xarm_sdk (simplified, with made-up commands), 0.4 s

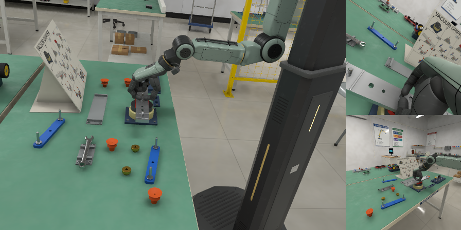R 277 442 890, 2 4 -100, 63 77 4, 0, tips 22 42 129, 24 68 131, 8 54 77, -13 52 68. Base. Camera -645 1004 1432, 69 -54 -48, -56 -82 11
arm.set_servo_cartesian([276.6, 441.6, 890.2, 177.6, -0.4, 140.7])
arm.set_gripper_position(1)
arm.move_thumb(22.0, 41.6, 128.5)
arm.move_index(24.4, 67.6, 131.2)
arm.move_middle(8.1, 54.1, 76.8)
arm.move_ring(-13.4, 51.9, 68.1)
base.move(0.0, 0.0, 0.0)

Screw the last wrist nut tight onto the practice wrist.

arm.set_servo_cartesian([274.7, 439.5, 887.0, 177.7, 0.3, 116.0])
arm.set_gripper_position(2)
arm.move_thumb(23.1, 52.7, 122.7)
arm.move_index(26.4, 55.7, 124.4)
arm.move_middle(8.1, 53.9, 77.2)
arm.move_ring(-13.4, 52.0, 68.0)
